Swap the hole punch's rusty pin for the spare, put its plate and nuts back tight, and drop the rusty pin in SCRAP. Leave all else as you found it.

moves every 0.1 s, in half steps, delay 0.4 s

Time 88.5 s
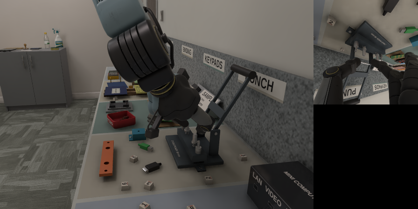C519 R519559392542574553425495566028t500473676i530614666m500524678r470616664e438422413

R424496497483524526500t500488500m500512500r500503497e455470558
R422498500483524526500t500488500m500512500e456476562
R422498500483524528500t500488500m500512500
R423498495483526528500t500487500m500512500r500503497
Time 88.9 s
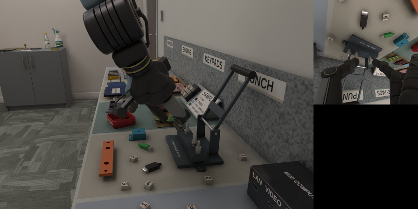C519 R505556392537584539438491578040t500468676i530624658m500531678r470620661e428412422

R424498497483526526500t500487500m500511500
R424498499485524526500t500487500m500511500r500503497
R426500497485524526500t500487500m500512500r500506494
R438508496485524528500t500488500m500512500
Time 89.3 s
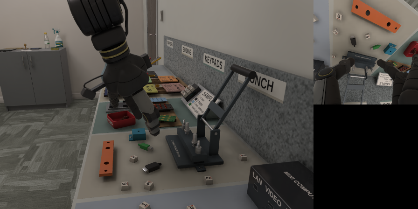C519 R489556391527593524454491588068t500454676i530624657m500545678r470619662e419406433

R449516500485524526500t500488500m500512500
R467530501488518519500t500488500m500511500
R482542500492510512500t500487500m500511500
R498546500495504507500t500488500m500511500
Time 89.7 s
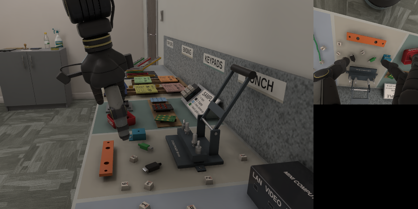C519 R473555390514599510472494596096t500439676i530624657m500559678r470618663e411404444

R506540501t500490500m500511500
R506522501t500491501m500511500
R502508500t500493501m500510500
hold
